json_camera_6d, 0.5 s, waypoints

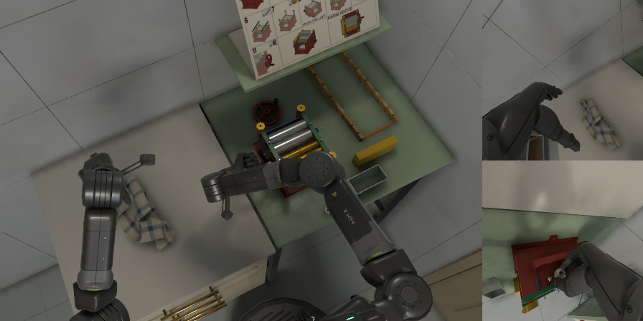R 83 19 1327, 94 -20 26, -31 -27 91, 8, tips 15 31 124, 15 63 125, 7 45 63, -10 42 56, -22 41 51. L -300 49 1025, 3 42 91, 56 75 -36, 96, tips 15 12 123, 21 -106 124, 4 -106 125, -13 -107 122, -28 -104 102. Base. Camera 1329, -3 -42 -91
{"right": {"position": [0.083, 0.019, 1.327], "rotation": [0.113, 0.941, 0.319, -0.310, -0.271, 0.911], "gripper": 0.008, "thumb": [0.015, 0.031, 0.124], "index": [0.015, 0.063, 0.125], "middle": [0.007, 0.045, 0.063], "ring": [-0.010, 0.042, 0.056], "little": [-0.022, 0.041, 0.051]}, "left": {"position": [-0.300, 0.049, 1.025], "rotation": [0.828, -0.520, 0.207, 0.559, 0.745, -0.363], "gripper": 0.096, "thumb": [0.015, 0.012, 0.123], "index": [0.021, -0.106, 0.124], "middle": [0.004, -0.106, 0.125], "ring": [-0.013, -0.107, 0.122], "little": [-0.028, -0.104, 0.102]}, "base": [0.000, 0.000, 0.000]}

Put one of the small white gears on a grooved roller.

{"right": {"position": [0.094, 0.013, 1.328], "rotation": [0.113, 0.941, 0.319, -0.310, -0.272, 0.911], "gripper": 0.000, "thumb": [0.017, 0.054, 0.116], "index": [0.019, 0.040, 0.116], "middle": [0.007, 0.045, 0.063], "ring": [-0.011, 0.042, 0.056], "little": [-0.021, 0.041, 0.051]}, "left": {"position": [-0.300, 0.049, 1.025], "rotation": [0.828, -0.520, 0.207, 0.559, 0.745, -0.363], "gripper": 0.096, "thumb": [0.015, 0.012, 0.123], "index": [0.021, -0.106, 0.124], "middle": [0.004, -0.106, 0.125], "ring": [-0.013, -0.107, 0.122], "little": [-0.028, -0.104, 0.102]}, "base": [0.000, 0.000, 0.000]}
